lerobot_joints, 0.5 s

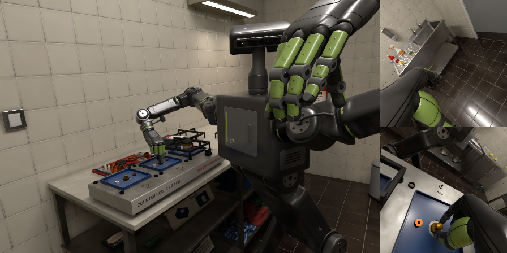R joints 67 107 -80 107 131 -85 -107, 223 -446 959, 0 2 -100, -17 99 2, 7, tips 17 31 125, 15 62 125, 7 45 72, -10 41 63, -22 40 57. L joints 27 115 16 100 115 -90 16, 324 427 1302, 0 0 -100, -100 0 0, 96, tips 15 12 123, 21 -106 124, 4 -106 125, -13 -107 122, -28 -104 102. Torso joints 430. Base. Camera 598 635 1350, -44 -87 -21, -88 46 -6
{"right_j1.pos": 66.8, "right_j2.pos": 107.3, "right_j3.pos": -80.2, "right_j4.pos": 106.6, "right_j5.pos": 130.6, "right_j6.pos": -85.2, "right_j7.pos": -106.5, "right_grip.pos": 7, "right_thumb_x.pos": 16.5, "right_thumb_y.pos": 31.3, "right_thumb_z.pos": 124.7, "right_index_x.pos": 15.3, "right_index_y.pos": 61.6, "right_index_z.pos": 125.5, "right_middle_x.pos": 6.9, "right_middle_y.pos": 44.8, "right_middle_z.pos": 71.7, "right_ring_x.pos": -9.5, "right_ring_y.pos": 41.2, "right_ring_z.pos": 63.3, "right_little_x.pos": -21.8, "right_little_y.pos": 40.4, "right_little_z.pos": 57.1, "left_j1.pos": 26.6, "left_j2.pos": 114.6, "left_j3.pos": 15.7, "left_j4.pos": 100.4, "left_j5.pos": 114.6, "left_j6.pos": -89.7, "left_j7.pos": 16.0, "left_grip.pos": 100, "left_thumb_x.pos": 15.0, "left_thumb_y.pos": 12.0, "left_thumb_z.pos": 123.1, "left_index_x.pos": 21.1, "left_index_y.pos": -105.7, "left_index_z.pos": 124.2, "left_middle_x.pos": 4.0, "left_middle_y.pos": -106.2, "left_middle_z.pos": 125.3, "left_ring_x.pos": -12.5, "left_ring_y.pos": -106.9, "left_ring_z.pos": 121.5, "left_little_x.pos": -28.1, "left_little_y.pos": -104.4, "left_little_z.pos": 102.2, "t1.pos": 429.6, "forward.pos": 0.0, "left.pos": 0.0, "turn_left.pos": 0.0}

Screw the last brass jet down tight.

{"right_j1.pos": 66.8, "right_j2.pos": 107.4, "right_j3.pos": -80.3, "right_j4.pos": 106.6, "right_j5.pos": 130.6, "right_j6.pos": -85.2, "right_j7.pos": -106.6, "right_grip.pos": 1, "right_thumb_x.pos": 2.5, "right_thumb_y.pos": 36.0, "right_thumb_z.pos": 124.3, "right_index_x.pos": 28.8, "right_index_y.pos": 57.2, "right_index_z.pos": 125.0, "right_middle_x.pos": 6.9, "right_middle_y.pos": 44.7, "right_middle_z.pos": 71.3, "right_ring_x.pos": -9.5, "right_ring_y.pos": 41.3, "right_ring_z.pos": 63.4, "right_little_x.pos": -21.6, "right_little_y.pos": 40.4, "right_little_z.pos": 57.2, "left_j1.pos": 26.6, "left_j2.pos": 114.6, "left_j3.pos": 15.7, "left_j4.pos": 100.4, "left_j5.pos": 114.6, "left_j6.pos": -89.7, "left_j7.pos": 16.0, "left_grip.pos": 100, "left_thumb_x.pos": 15.0, "left_thumb_y.pos": 12.0, "left_thumb_z.pos": 123.1, "left_index_x.pos": 21.1, "left_index_y.pos": -105.6, "left_index_z.pos": 124.2, "left_middle_x.pos": 4.0, "left_middle_y.pos": -106.2, "left_middle_z.pos": 125.3, "left_ring_x.pos": -12.6, "left_ring_y.pos": -106.9, "left_ring_z.pos": 121.5, "left_little_x.pos": -28.2, "left_little_y.pos": -104.4, "left_little_z.pos": 102.2, "t1.pos": 429.6, "forward.pos": 0.0, "left.pos": 0.2, "turn_left.pos": 0.0}
